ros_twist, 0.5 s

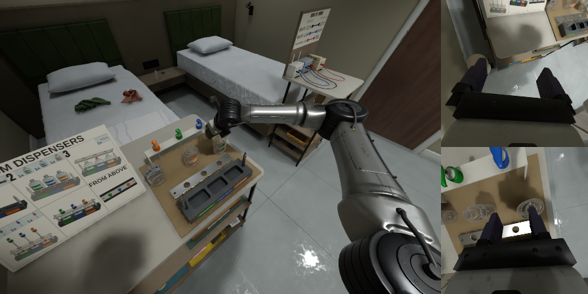R 566 -432 162, 52 -12 -85, -23 -97 0, 50. L 335 398 327, 61 -48 -63, -57 -82 7, 94. Base. Head -49 47. Camera 212 -60 623, 44 -51 -74, -76 -66 0

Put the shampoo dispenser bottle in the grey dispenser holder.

right_twist: {linear: {x: -0.017, y: -0.024, z: -0.001}, angular: {x: 0.00, y: 0.00, z: 0.20}}
right_gripper: {position: 0.050}
left_twist: {linear: {x: 0.000, y: 0.000, z: 0.000}, angular: {x: 0.00, y: 0.00, z: 0.00}}
left_gripper: {position: 0.094}
cmd_vel: {linear: {x: 0.000, y: 0.000}, angular: {z: 0.000}}
head: {pan: 0.00, tilt: 0.00}
